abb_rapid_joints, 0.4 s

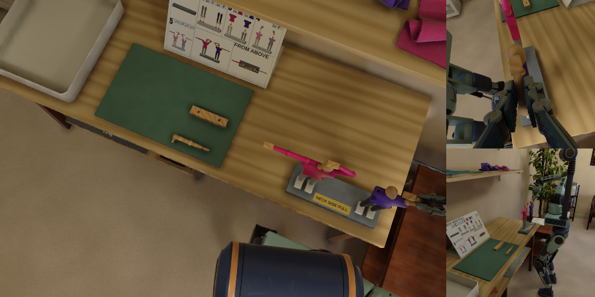R joints 103 56 77 100 -9 88 70, 323 -194 326, 1 75 -66, 100 -1 0, 12. Torso joints 380. Base. Camera -45 247 1481, 25 10 -96, 39 -92 0
MoveAbsJ [103.3,55.6,76.6,99.6,-9.5,87.8,69.7], vmax, fine, tool0;
g_MoveTo 11.7;
Set_torso [380.2];
Set_base [0.0,0.0,0.0];

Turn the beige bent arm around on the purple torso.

MoveAbsJ [103.8,54.9,78.0,99.9,-9.7,88.0,70.1], vmax, fine, tool0;
g_MoveTo 0.0;
Set_base [-0.1,0.1,0.0];
